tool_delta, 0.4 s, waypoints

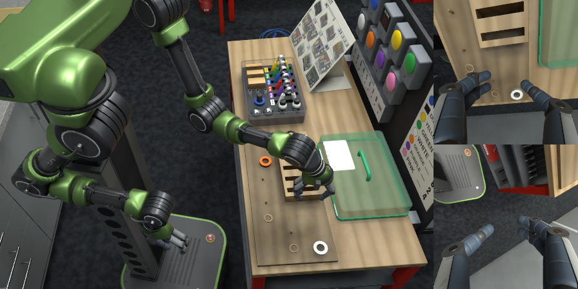R -195 1120 501, 34 94 -9, 91 -35 -24, 40, tips 0 -29 145, 12 28 146, -12 28 146. L 240 1076 645, -3 100 1, 98 3 -17, 50, tips 0 34 146, 12 -33 147, -12 -32 146. Base. Camera 2077, -4 78 63, 100 6 0

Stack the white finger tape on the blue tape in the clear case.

R500500500499500500501t500500500i500500500m500500500 L394547550499500530501t500500500i500500500m500500500 B500500500
